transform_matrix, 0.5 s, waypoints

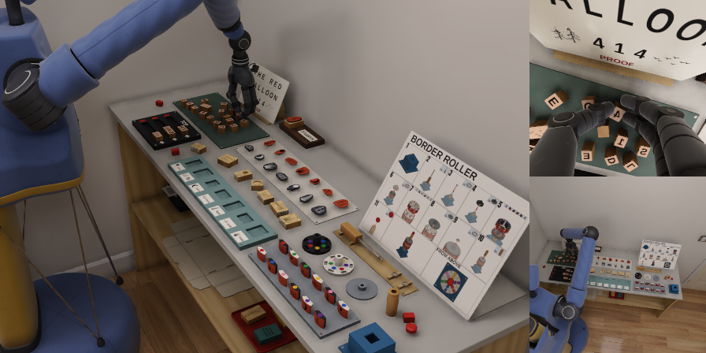R 746 136 31, 0 0 -100, 42 -91 0, 10, tips 0 -17 175, 15 13 176, -15 19 178. Base. Camera 147 -1937 1065, 27 81 -52, 95 -32 0
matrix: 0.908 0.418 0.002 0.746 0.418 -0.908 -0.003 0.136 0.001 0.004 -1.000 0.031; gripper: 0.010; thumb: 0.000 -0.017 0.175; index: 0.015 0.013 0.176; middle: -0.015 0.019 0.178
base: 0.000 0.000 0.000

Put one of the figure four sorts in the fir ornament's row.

matrix: 0.908 0.418 0.002 0.746 0.418 -0.908 -0.003 0.136 0.001 0.004 -1.000 0.051; gripper: 0.000; thumb: 0.000 -0.013 0.174; middle: -0.015 0.012 0.176
